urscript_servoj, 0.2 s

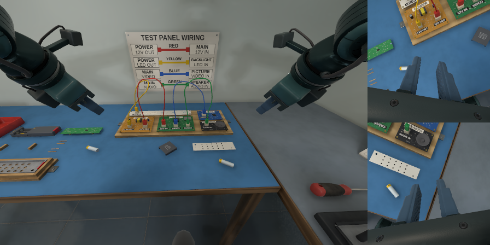R joints 137 60 -106 124 -87 79 25, 440 -223 1017, 58 5 -81, 53 -79 32, 26. L joints 146 62 -115 125 -85 77 25, 430 237 1020, 58 -4 -81, -50 -81 -31, 26. Torso joints 236. Base. Head 0 34. Camera 118 0 1183, 83 0 -56, 0 -100 0
servoj([2.3909, 1.0531, -1.8527, 2.1662, -1.5220, 1.3822, 0.4285]) # right
rq_move(195) # right
servoj([2.5529, 1.0795, -2.0086, 2.1886, -1.4774, 1.3435, 0.4369]) # left
rq_move(195) # left
set_torso([0.236])
set_base([0.000, 0.000, 0.0000])
set_head([-0.0009, 0.5996])

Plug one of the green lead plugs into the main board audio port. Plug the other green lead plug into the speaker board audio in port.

halt
